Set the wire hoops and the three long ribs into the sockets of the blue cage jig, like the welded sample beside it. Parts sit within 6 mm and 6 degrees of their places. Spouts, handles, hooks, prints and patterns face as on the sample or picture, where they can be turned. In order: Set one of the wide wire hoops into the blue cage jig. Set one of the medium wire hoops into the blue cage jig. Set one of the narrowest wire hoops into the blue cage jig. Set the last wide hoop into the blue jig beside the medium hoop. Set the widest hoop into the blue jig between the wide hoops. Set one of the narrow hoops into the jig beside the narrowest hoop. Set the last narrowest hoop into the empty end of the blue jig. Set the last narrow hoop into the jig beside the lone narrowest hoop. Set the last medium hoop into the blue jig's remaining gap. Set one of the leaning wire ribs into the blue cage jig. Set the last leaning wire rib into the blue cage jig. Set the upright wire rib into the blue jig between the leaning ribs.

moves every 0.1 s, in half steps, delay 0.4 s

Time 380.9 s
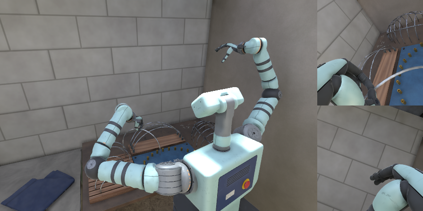C524 R590535513437570534482445581080t513490603i518589604m503590605e656583473 L475636469514599503465508407000t514467590i516457591m505462553e436632387

L592508532502538499500
L592518532502536499500
L589526531502536499500
L582538530502538499500
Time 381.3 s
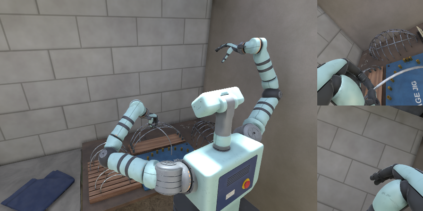C524 R590535513437570534482445581080t513490603i518589604m503590605e656583473 L498637478515599498437508423000t514467590i516457591m505462553e448634409

L574550527501536497500
L559562519501530497500
L540570510502524499500
L520568504503514501500
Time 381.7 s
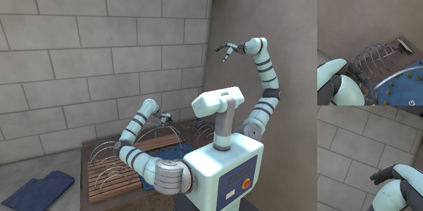C524 R590536513437570534482445581080t513490603i518589604m503590605e656583473 L516641485515599495419509441000t514467590i516457591m505462553e458635421

L506558499e518544496
L498542496502500499500
L498524496
L499510498
